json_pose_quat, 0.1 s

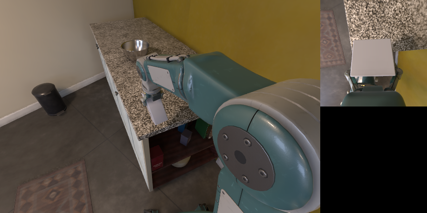R 488 136 652, 33 -2 -94, 33 -93 14, 59. Base. Camera 23 148 1067, 72 -6 -69, -9 -100 0
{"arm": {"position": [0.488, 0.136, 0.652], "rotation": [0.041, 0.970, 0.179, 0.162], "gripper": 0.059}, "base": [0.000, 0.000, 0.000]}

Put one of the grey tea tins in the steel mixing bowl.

{"arm": {"position": [0.517, 0.164, 0.687], "rotation": [0.016, 0.974, 0.174, 0.146], "gripper": 0.050}}
